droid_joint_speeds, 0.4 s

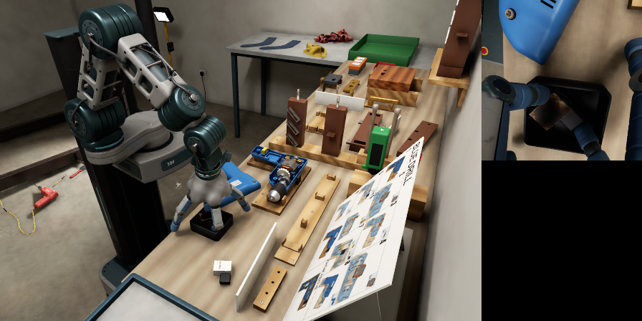R joints 79 -85 26 114 -7 46 43, 418 -98 32, -11 7 -99, 84 -53 -13, 46, tips 0 -31 157, 98 0 156, 0 35 157, -98 0 156. Torso joints 574. Base. Camera 884 -537 624, -53 65 -55, 79 62 -3

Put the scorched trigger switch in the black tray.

[0.00, 0.01, -0.04, 0.00, -0.01, 0.04, 0.01, 0.69, 0.000, -0.026, 0.008, 0.000, 0.000, 0.000, 0.000, 0.045, 0.015, 0.000, 0.000, 0.000, 0.000, 0.000, 0.000, 0.000]
